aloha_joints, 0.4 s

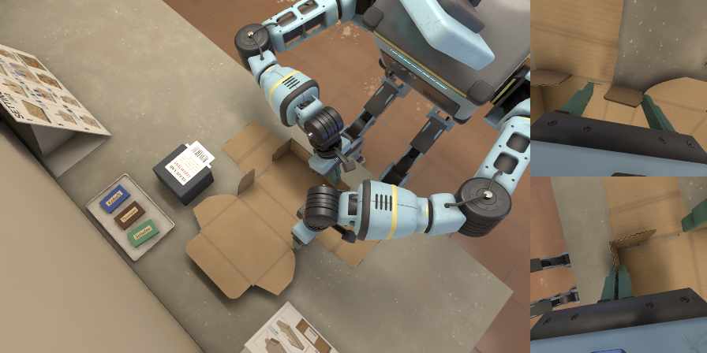R joints 109 24 -80 108 83 -75 -7, 455 17 52, -1 38 -92, 100 0 -1, 3. L joints 127 13 -100 67 -83 83 -37, 618 68 56, 1 0 -100, 100 -1 1, 84. Torso joints 322. Base. Camera 891 162 1039, -28 -27 -92, -70 71 1
[2.223, 0.220, -1.751, 1.164, -1.442, 1.444, -0.653, 0.77, 1.910, 0.421, -1.398, 1.889, 1.453, -1.318, -0.130, 0.02, 0.322, 0.000, 0.000, 0.000]

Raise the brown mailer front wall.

[2.270, 0.288, -1.756, 1.352, -1.412, 1.456, -0.543, 0.76, 1.902, 0.419, -1.407, 1.881, 1.438, -1.310, -0.125, 0.00, 0.325, 0.000, 0.000, 0.000]
